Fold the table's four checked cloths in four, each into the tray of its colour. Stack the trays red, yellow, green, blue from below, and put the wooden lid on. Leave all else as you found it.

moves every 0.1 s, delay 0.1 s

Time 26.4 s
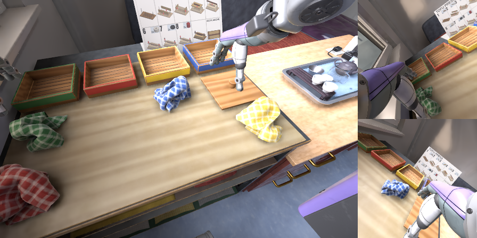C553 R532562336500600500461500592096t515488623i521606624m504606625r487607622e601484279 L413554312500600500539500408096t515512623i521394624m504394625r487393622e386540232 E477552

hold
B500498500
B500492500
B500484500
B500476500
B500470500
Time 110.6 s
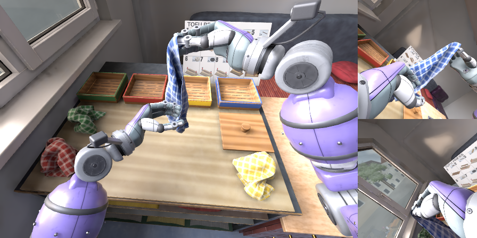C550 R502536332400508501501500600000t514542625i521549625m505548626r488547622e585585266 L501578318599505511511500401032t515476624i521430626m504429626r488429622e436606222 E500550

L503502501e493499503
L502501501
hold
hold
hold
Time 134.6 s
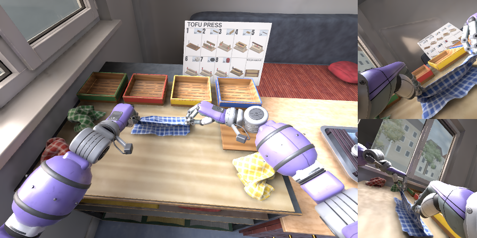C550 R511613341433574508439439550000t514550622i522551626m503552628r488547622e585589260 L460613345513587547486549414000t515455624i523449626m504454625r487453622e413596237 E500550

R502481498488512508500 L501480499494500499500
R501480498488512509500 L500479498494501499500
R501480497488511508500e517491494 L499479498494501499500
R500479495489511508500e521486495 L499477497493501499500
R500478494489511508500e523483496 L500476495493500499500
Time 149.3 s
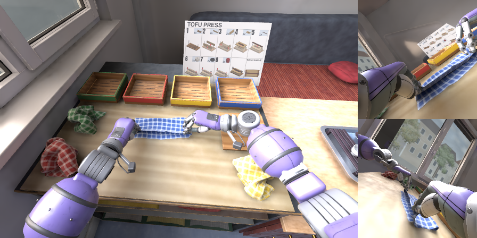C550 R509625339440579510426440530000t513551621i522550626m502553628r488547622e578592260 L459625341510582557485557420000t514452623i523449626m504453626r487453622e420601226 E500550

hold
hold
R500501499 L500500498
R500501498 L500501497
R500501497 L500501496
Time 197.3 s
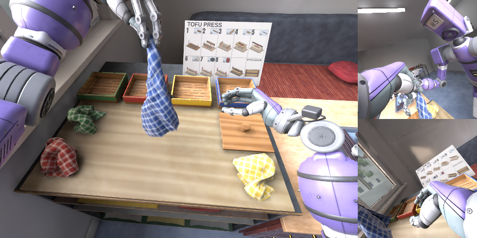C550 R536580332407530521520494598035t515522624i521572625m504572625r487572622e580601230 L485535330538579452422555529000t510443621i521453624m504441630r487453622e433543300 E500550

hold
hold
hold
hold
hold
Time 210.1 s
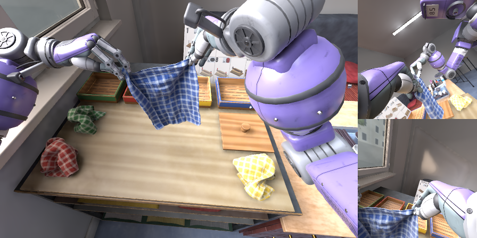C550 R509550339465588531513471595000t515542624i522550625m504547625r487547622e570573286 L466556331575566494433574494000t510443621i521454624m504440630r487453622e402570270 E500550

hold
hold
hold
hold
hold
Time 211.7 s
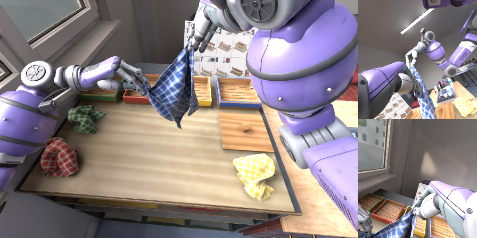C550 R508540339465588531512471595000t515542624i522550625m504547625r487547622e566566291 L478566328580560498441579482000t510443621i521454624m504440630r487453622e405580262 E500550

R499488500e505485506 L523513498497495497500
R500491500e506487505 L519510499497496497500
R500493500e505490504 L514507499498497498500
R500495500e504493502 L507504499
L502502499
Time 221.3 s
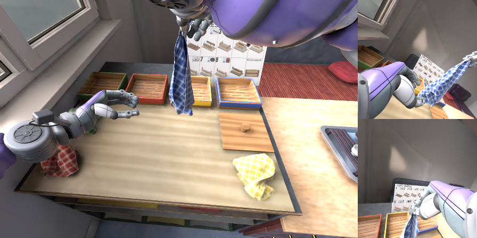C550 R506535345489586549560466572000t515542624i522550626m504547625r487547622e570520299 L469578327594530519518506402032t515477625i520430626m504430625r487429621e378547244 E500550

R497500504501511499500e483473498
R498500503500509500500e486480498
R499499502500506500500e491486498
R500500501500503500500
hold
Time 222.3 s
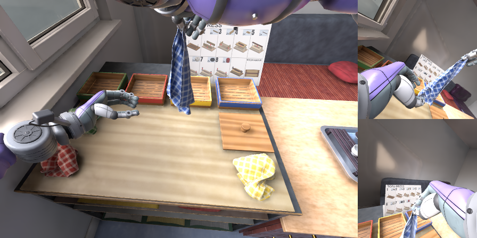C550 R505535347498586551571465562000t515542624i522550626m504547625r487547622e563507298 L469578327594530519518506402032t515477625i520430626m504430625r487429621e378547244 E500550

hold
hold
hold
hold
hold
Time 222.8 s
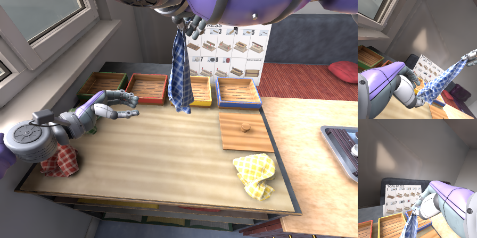C550 R505535347498586551571465562000t515542624i522550626m504547625r487547622e563507298 L469578327594530519518506402032t515477625i520430626m504430625r487429621e378547244 E500550

hold
hold
hold
hold
hold
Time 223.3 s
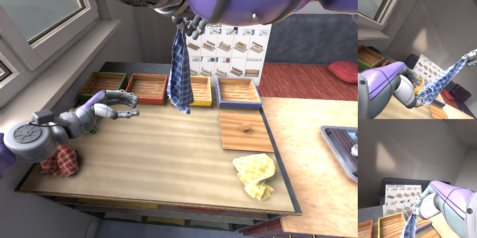C550 R505535347498586551571465562000t515542624i522550626m504547625r487547622e563507298 L469578327594530519518506402032t515477625i520430626m504430625r487429621e378547244 E500550

L506500500501497499500t500499500m500501500r500501500
L512500500501493498500
L520500500501488498500
L524501500501485497500
L525502500500484497500
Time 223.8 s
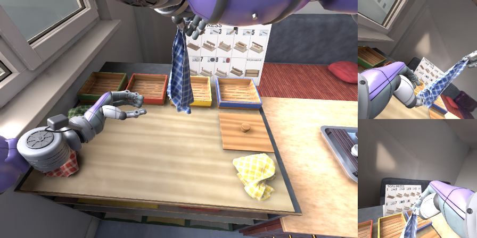C550 R505535347498586551571465562000t515542624i522550626m504547625r487547622e563507298 L475578328591527530530506405030t515476625i520430626m504431625r487430621e379549248 E500550

L525502501500483496500e520528526
L523501502501483496500
L521501503502483496500
L519501503501483496500
L518500504501483496500
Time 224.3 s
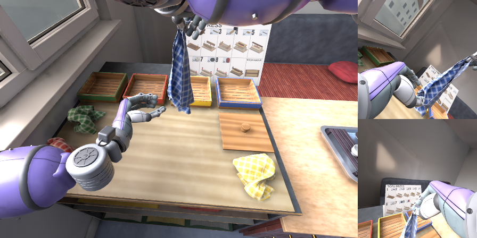C550 R505535347498586551571465562000t515542624i522550626m504547625r487547622e563507298 L485578329582521554554505416030t515476625i520430626m504431625r487430621e390564260 E500550

L515501504501483496500
L512501505501483497500
L509501505501484497500
L506501506501486497500e531517510
L504501506501491498500e520509508
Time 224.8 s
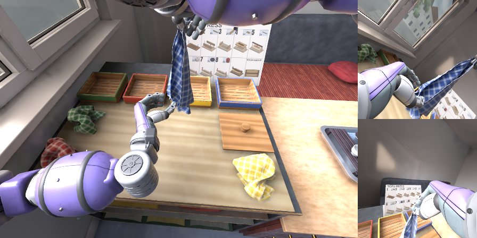C550 R505535347498586551571465562000t515542624i522550626m504547625r487547622e563507298 L492579333562515577578501438030t515476625i520430626m504431625r487430621e409580267 E500550

L503500508
L501500509
L500500510
L501501511
L501501512
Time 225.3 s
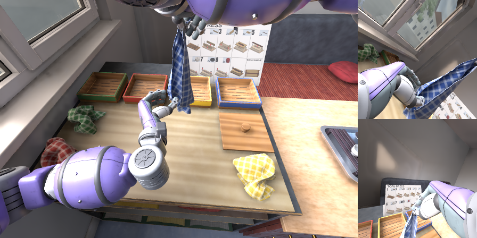C550 R505535347498586551571465562000t515542624i522550626m504547625r487547622e563507298 L493579337557514581582501442030t515476625i520430626m504431625r487430621e415582270 E500550

L500500513
L500500513
L500500510
L500501507
L500501504
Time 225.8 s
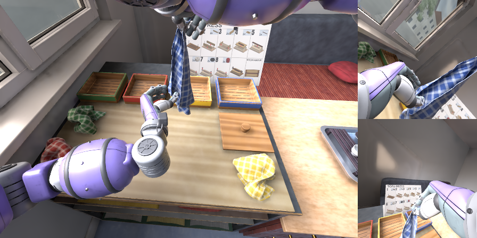C550 R505535347498586551571465562000t515542624i522550626m504547625r487547622e563507298 L494579343557514581581501442030t515476625i520430626m504431625r487430621e416581272 E500550

hold
hold
hold
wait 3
L501500501
L501501502
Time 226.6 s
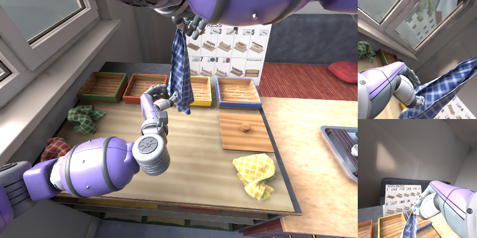C550 R505535347498586551571465562000t515542624i522550626m504547625r487547622e563507298 L494579344557514581581501442030t515476625i520430626m504431625r487430621e416581272 E500550

hold
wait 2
Lt500497500i501504500m500503500r500503500
Lt500494500i501506500m500505500r500505500
Li500506500
Lt500495500i500506500m500505500r500505500
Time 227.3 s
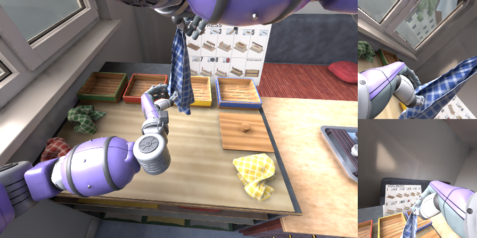C550 R505535347498586551571465562000t515542624i522550626m504547625r487547622e563507298 L494579344557514581581501442025t515474625i521433626m504433625r487433621e417581273 E500550

Lt500495500i500506500m500505500r500505500
Lt500495500i500506500m500505500r500505500
Lt500495500i500507500m500505500r500505500
Lt500495500i500507500m500505500r500505500
Lt500495500i500507500m500505500r500505500
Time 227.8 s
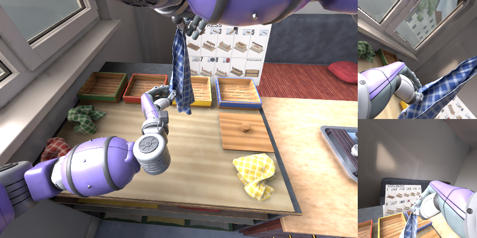C550 R505535347498586551571465562000t515542624i522550626m504547625r487547622e563507298 L494579344557514581581501442009t515466625i521442626m504441625r487440622e417581273 E500550

Lt500495500i500507499m500505500r500505500
L501500500t500495500i500507498m500505500r500505500
Lt500494500m500505500r500505500
Lt500492499m500505500r500505500
Lm500505500r500505500
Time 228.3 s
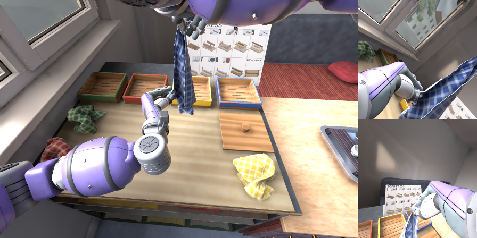C550 R505535347498586551571465562000t515542624i522550626m504547625r487547622e563507298 L494579344557514581581501442000t515462626i522449626m504448626r487448622e417581273 E500550

Lt501488496i499506498m500503498r500504500
Lt503472488i497516493m501507495
Lt506458477i496525488m501512493
Lt506455473i495527486m501514492
Lt505457474i492524487
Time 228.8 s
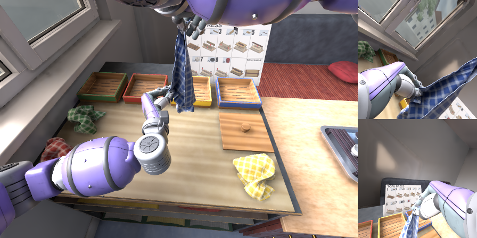C550 R505535347498586551571465562000t515542624i522550626m504547625r487547622e563507298 L494579344557514581581501442000t515458625i525451625m504449625r487453622e417581273 E500550

Li495525486
hold
hold
hold
hold
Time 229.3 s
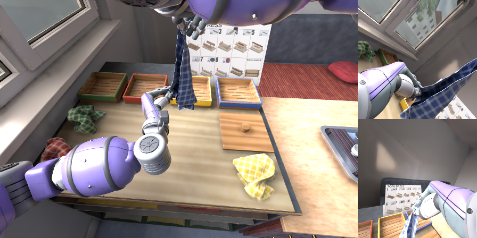C550 R505535347498586551571465562000t515542624i522550626m504547625r487547622e563507298 L494579344557514581581501442000t514457625i522449626m506449625r487453622e417581273 E500550

hold
hold
hold
hold
hold
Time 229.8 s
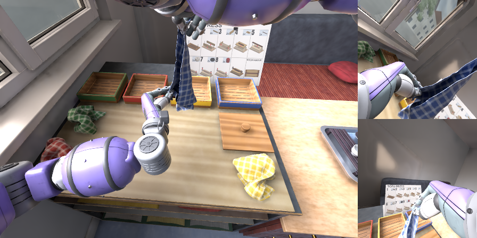C550 R505535347498586551571465562000t515542624i522550626m504547625r487547622e563507298 L494579344557514581581501442000t514457625i522449626m506449625r487453622e417581273 E500550

hold
hold
hold
hold
hold
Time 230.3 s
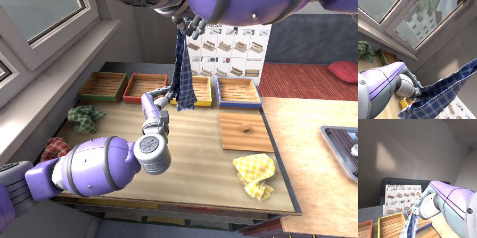C550 R505535347498586551571465562000t515542624i522550626m504547625r487547622e563507298 L494579344557514581581501442000t514457625i522449626m506449625r487453622e417581273 E500550

hold
hold
hold
hold
Le502506495
Le504512489
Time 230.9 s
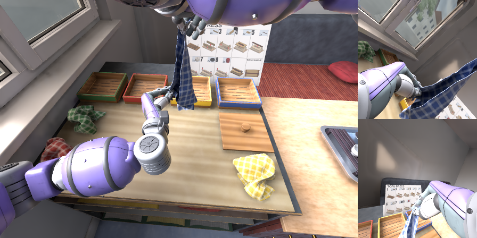C550 R505535347498586551571465562000t515542624i522550626m504547625r487547622e563507298 L494579344557514581581501442000t514457625i522449626m506449625r487453622e417581273 E500550

R500500499e500496499 L499500500500501499500e501511488
R500501499e501494498 L497500500500504499500e492502491
R501502498499498500500e503493497 L494500500501508498500
R501502498499496499500e507492496 L492500500502513498500
R502503497499495499500 L491500500502516497500
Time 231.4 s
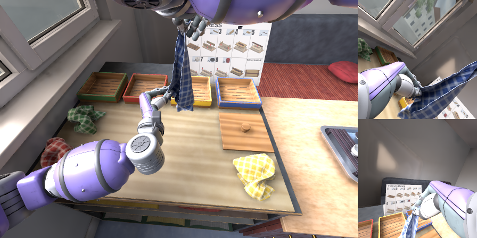C550 R506536346497586551569465563000t515542624i522550626m504547625r487547622e563505297 L493579344564512576577500436000t514456625i522449626m506449625r487453622e415584268 E500550

R502503497499496499500e507493496 L490500500502517497500
R503504498499496499500 L490500500502518497500
R502504497499495499500e508492495 L490499501502518497500
R502505497498495500500e508493495 L490499501502518497500
R502504497499496500500e507492495 L491499500502517497500
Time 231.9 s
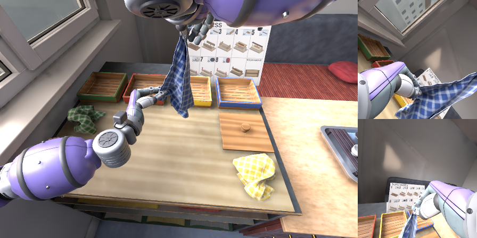C550 R506538345494587549563465569000t515542624i522550626m504547625r487547622e567502295 L489579344584506553553499415000t514456624i522449626m506449626r487453622e399574262 E500550

R503505497499496499500e508493495 L491499500502518497500
R502505497499495499500e507494495 L491498500502518497500
R502505497498495499500e508497496 L492499500501518497500
R503506497498495499500e508499497 L493499500501518499500
R503505497499495499500 L492499501500517501500
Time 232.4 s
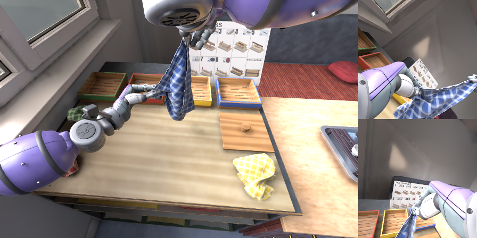C550 R508540343491588546557466575000t515542624i522550626m504547625r487547622e571499293 L485578343597500524524500403000t514455624i522449626m506448626r487453622e393571256 E500550

R503506497499495499500 L489501501499517502500i496527485
R503507497499495499500 L489499501500517501500
R503507497499495499500 L490496501501518500500
R503507497499495499500 L492495501501518500500
R502507497498495500500 L492495500500518501500
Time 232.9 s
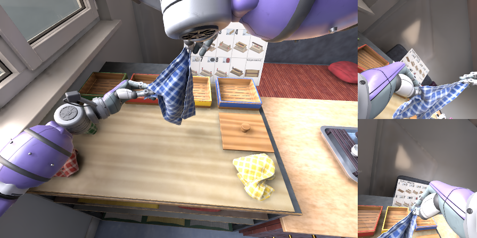C550 R509544342489589544550466580000t515542624i522550626m504547625r487547622e576500292 L480578342600501497497500400000t514454624i522449626m506448627r487453622e402584251 E500550

R503508497498494499500 L492495500500518501500
R503508497499494499500 L492496501500518501500
R502508496499495499500 L493496500501516503500
R502508496499495499500 L492494499503511507500
R501508496498494499500e510510499 L491493498504506512500
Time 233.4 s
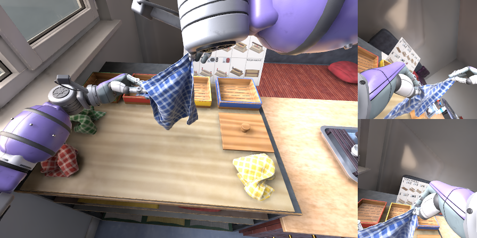C550 R510548340486590541541468585000t515542624i522550625m504547625r487547622e580503290 L476575341593505465465500406000t514453624i522448626m506447627r487453622e406581262 E500550

R502509496498494499500e511509498 L491492498506502515500
R502510496499494499500 L492492498506501517500
R502509497499494499500 L492492498507500517500
R501510496499494499500 L492492497507500517500
R501510496499494499500 L493491497507500516500t507462476e484477500
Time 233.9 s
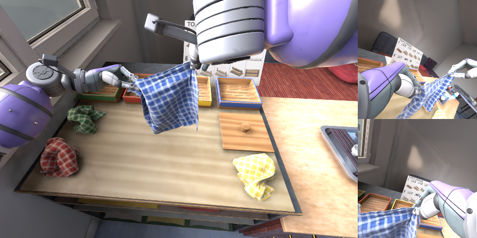C550 R511552338484592537531470590000t515542624i522550625m504547625r487547622e585506289 L471572340587533464462500408000t514453624i522448626m506448627r487453622e399572265 E500550

R501510496498494499500 L493492497507500516500
R501509497498495499500 L494493498507499516500
R500508497499495499500 L495493498507498516500
R500507498499495500500 L496493497508495515500
R500507497499495500500 L496494496508494514500
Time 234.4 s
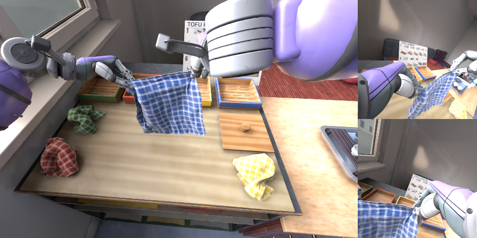C550 R511557336482593533522471593000t515542624i522550625m504547625r487547622e588509288 L467569339574561472464501407000t514452623i522448626m506448627r487453622e392562265 E500550

R500507497499496499500 L496494496508493514500
R500507497499496499500 L496494497509493514500
R500507498499496499500 L497495497509493513500
R500506498499496499500 L498496496508493513500
R499506498499496499500 L498496496508493514500
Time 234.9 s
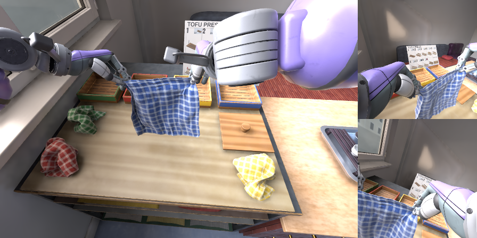C550 R511561334481593530514473595000t515542624i522550625m504547625r487547622e591511287 L465567338560580491475509404000t514452623i523448626m506448627r487453622e387554262 E500550

R499506498499496500500 L497496497509493514500
R499506498499496500500 L498496497509493514500
R499505498499496499500 L499497497508493514500
R499505498499496499500 L499497497508493514500
R499504499499497499500 L499497497508493512500
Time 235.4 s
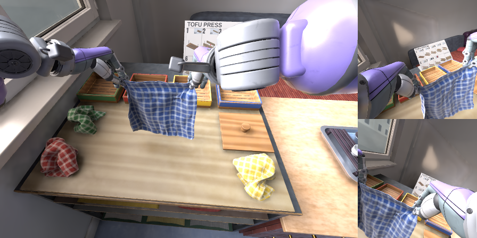C550 R510564333480594527507474596000t515542624i522550625m504547625r487547622e592513287 L463566337538592511484518403000t514452623i523447626m506448626r487453622e386551262 E500550

R500503499500497500500 L500498498507495510500
R500502499500498500500 L500499499504497507500i495529485
L499499500502498504500
hold
L499500500
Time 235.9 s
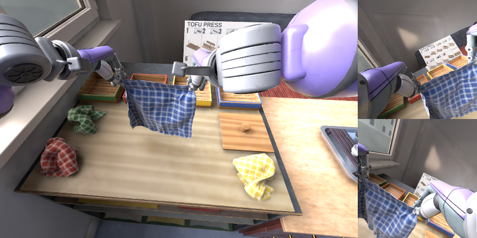C550 R510565333479594526504475597000t515542624i522550625m504547625r487547622e593514286 L463565337525594522488525404000t514452623i523447626m506448626r487453622e387551264 E500550

hold
hold
hold
hold
hold
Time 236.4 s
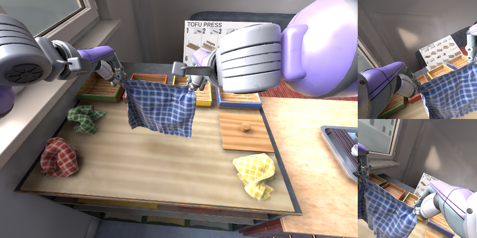C550 R510565333479594526504475597000t515542624i522550625m504547625r487547622e593514287 L463565337525594522488525404000t514452623i523448626m506448626r487453622e387551264 E500550

hold
hold
hold
hold
hold
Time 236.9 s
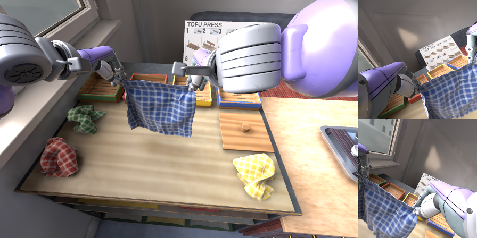C550 R510565333479594526504475597000t515542624i522550625m504547625r487547622e593514287 L463565337525594522488525404000t514452623i523448626m506448626r487453622e387551264 E500550

hold
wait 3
L500500500500501500500
L500500500500503501500
L499500500500505501500
L499500501500509502500
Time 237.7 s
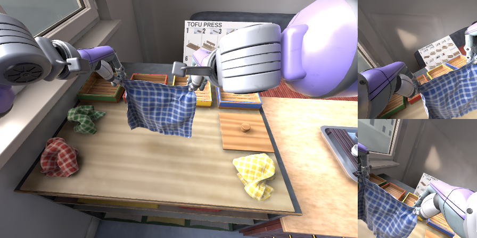C550 R510565333479594526504475597000t515542624i522550625m504547625r487547622e593514287 L463565337524595521485525404000t514452623i523448626m506448626r487453622e387551264 E500550

L499500501500512503500
L499500501500513503500
L500500500500513503500
L500499501500514503500
L500499501500514503500
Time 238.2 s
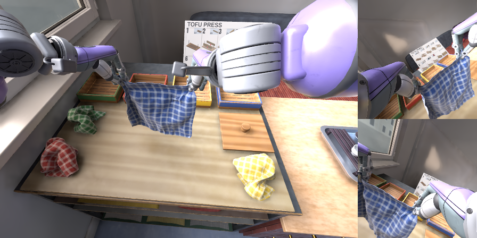C550 R510565333479594526504475597000t515542624i522550625m504547625r487547622e593514287 L463565337524596516465524410000t514451623i523448626m506448626r487453622e386550263 E500550

L500500501500514503500
L500500500500514503500
L500500501500514503500e499494502
L500499501501513503500
L499499501500511502500
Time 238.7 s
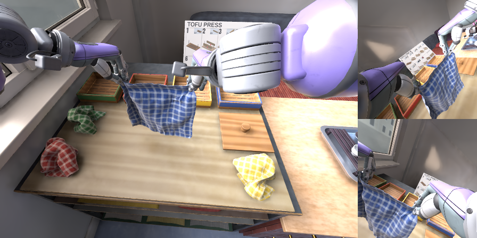C550 R510565333479594526504475597000t515542624i522550625m504547625r487547622e593514287 L463565337521597511443522421000t514451623i523448626m506447627r487453622e386548264 E500550

L499500500500508502500
hold
hold
L499499501500501500500
hold
